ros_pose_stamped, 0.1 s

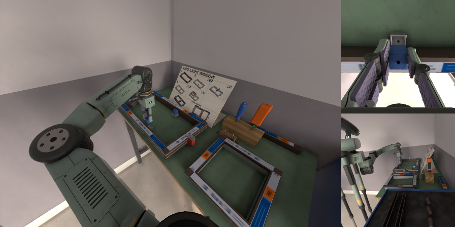R 670 315 92, 0 0 -100, -50 -87 0, 24. Base. Camera 238 29 507, 75 27 -61, 33 -94 0
pose: {position: {x: 0.6695, y: 0.3152, z: 0.0919}, orientation: {x: 0.966, y: -0.257, z: -0.001, w: 0.000}}
gripper: {position: 0.0242}
base: {forward: 0.0000, left: 0.0000, turn_left: 0.000}

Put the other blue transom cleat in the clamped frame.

pose: {position: {x: 0.6708, y: 0.3146, z: 0.0879}, orientation: {x: 0.966, y: -0.257, z: -0.001, w: 0.000}}
gripper: {position: 0.0004}
